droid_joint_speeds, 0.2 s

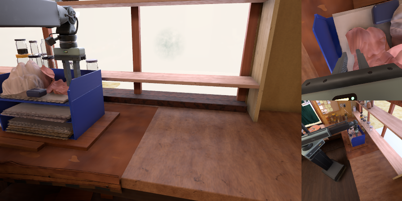R joints -50 266 0 -90 5, 555 601 209, -1 0 -100, -71 71 0, 28. Torso joints 854. Camera 399 -256 425, 49 80 -34, 85 -53 -1

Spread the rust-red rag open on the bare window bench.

[0.00, 0.000, 0.00, 0.00, 0.00, 0.74, -0.015]
